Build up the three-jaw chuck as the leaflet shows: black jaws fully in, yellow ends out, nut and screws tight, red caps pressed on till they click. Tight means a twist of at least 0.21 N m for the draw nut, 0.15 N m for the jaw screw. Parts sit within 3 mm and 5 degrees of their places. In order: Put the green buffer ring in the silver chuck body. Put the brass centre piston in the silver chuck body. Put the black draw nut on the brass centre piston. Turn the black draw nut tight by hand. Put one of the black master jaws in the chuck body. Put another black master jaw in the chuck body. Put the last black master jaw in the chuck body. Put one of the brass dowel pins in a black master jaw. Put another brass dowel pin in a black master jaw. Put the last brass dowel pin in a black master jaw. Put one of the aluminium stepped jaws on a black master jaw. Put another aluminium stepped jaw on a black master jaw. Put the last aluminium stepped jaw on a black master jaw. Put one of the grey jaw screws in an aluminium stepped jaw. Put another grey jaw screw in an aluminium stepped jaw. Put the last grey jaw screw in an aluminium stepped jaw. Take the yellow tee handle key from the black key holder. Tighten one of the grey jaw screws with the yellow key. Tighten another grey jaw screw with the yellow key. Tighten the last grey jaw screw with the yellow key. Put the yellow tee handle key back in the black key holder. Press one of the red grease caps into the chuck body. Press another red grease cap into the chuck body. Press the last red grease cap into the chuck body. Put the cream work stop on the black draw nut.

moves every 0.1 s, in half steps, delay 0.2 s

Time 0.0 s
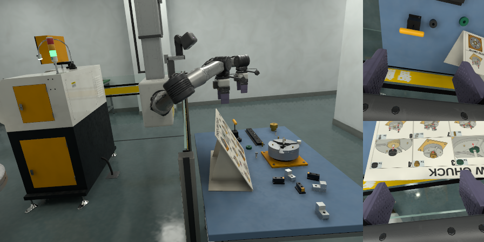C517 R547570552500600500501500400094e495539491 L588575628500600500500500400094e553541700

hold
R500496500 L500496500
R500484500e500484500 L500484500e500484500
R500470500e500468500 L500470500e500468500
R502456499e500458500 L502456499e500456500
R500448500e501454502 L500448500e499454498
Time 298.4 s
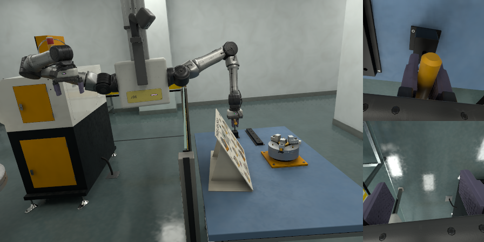C517 R366542532500600500401500489094e300510578 L578635635500600500400500502019e576514668

hold
hold
hold
hold
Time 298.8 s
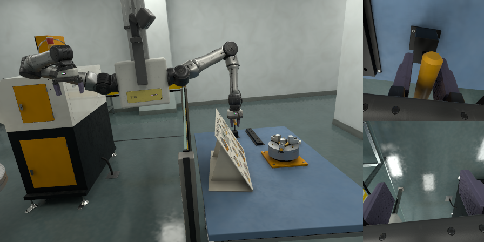C517 R366542532500600500401500489094e300510578 L578635635500600500400500502030e576514668

L500472500e486478510
L500442500500498500500e472450513
L506418499e462428511
L517414492500494500500e459428508
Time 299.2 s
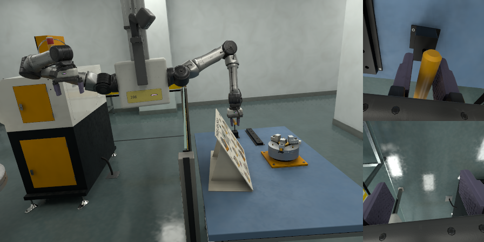C517 R366542532500600500401500489094e300510578 L578629635500600500400500502030e573509669

L541438474500484500500e479462499
L564476458500474502500e508504490
L582516448500470502500e536542477
L588542444500466500500
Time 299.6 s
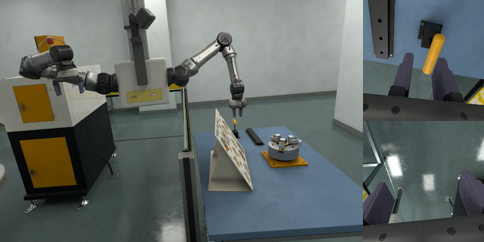C517 R366542532500600500401500489094e300510578 L584617632500600501400500494030e568500670

L591554441500464498500
L593558443500464498500
L595558442500464500500
L595558441500464500500
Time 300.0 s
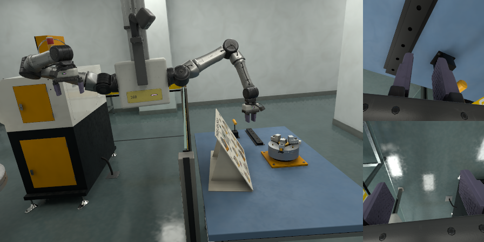C517 R366541532500600500401500489094e300510578 L602625620499600500405499470030e577511663

L593558441500464498500
L588556446501466498500
L572546456501472498500
L554532467500480498500
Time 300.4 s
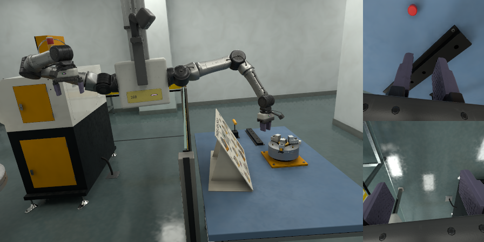C517 R366541532500600500401500489094e300510578 L624639606498600500418499443030e587533648

L529518485500488498500
hold
hold
L500500500
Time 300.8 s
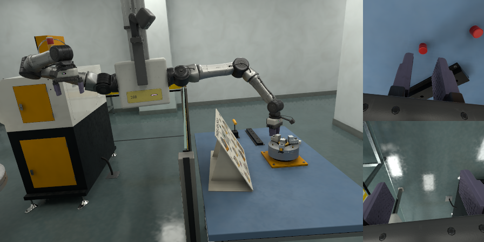C517 R366541532500600500401500489094e300510578 L631643602499600500424499435030e588540642

L501504498
L506524492
L510544489
L508550490
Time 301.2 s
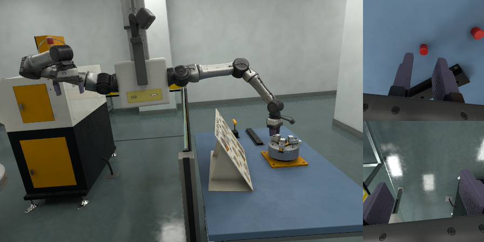C517 R366542532500600500401500489094e300510578 L631644602499600500424500435030e588541642

L505544495
L502526500
L500510502
hold
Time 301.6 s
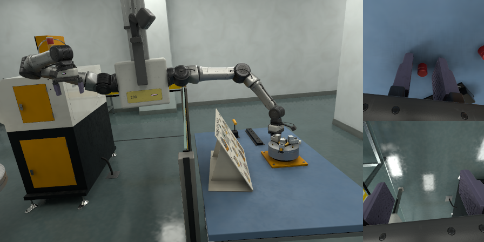C517 R366542532500600500401500489094e300510578 L633654600499600500424499435030e589548636

hold
L500500498500500498470
hold
hold
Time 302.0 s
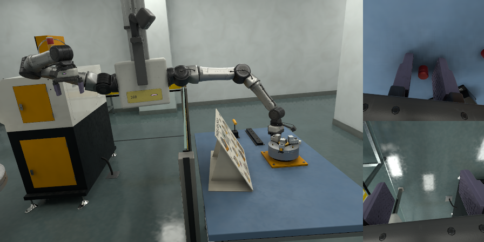C517 R366542532500600500401500489094e300510578 L633654600499600500424500435030e589549636

hold
hold
hold
hold
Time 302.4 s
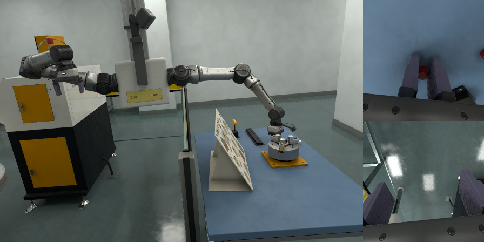C517 R366542532500600500401500489094e300510578 L633654600500600500424500435014e589549636

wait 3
L500474500
L500448498
L502430489500496500500
L500426473500488502500
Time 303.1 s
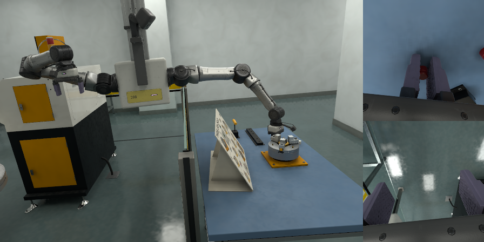C517 R366541532500600500401500489094e300510578 L633650600500600500424500435013e589545639

L497436445500478502500
L496452423500468502500
L496460404500462500500
L497462394500458500500
